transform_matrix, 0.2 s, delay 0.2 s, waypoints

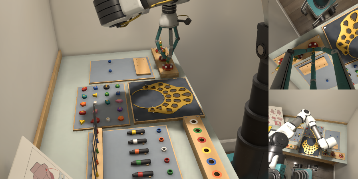R -340 -274 77, 1 0 -100, 37 -93 0, 7, tips 0 -8 199, 9 5 199, -9 5 199. Base. Camera 787 -716 658, -83 21 -53, 27 96 -4
matrix: 0.927 0.374 0.006 -0.340 0.374 -0.927 -0.003 -0.274 0.004 0.005 -1.000 0.077; gripper: 0.007; thumb: 0.000 -0.008 0.199; index: 0.009 0.005 0.199; middle: -0.009 0.005 0.199
base: 0.000 0.000 0.000

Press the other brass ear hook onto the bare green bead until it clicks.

matrix: 0.933 0.359 0.004 -0.340 0.359 -0.933 -0.001 -0.274 0.004 0.003 -1.000 0.077; gripper: 0.009; thumb: 0.000 -0.010 0.199; index: 0.010 0.007 0.199; middle: -0.010 0.006 0.199
base: 0.000 0.000 -0.001
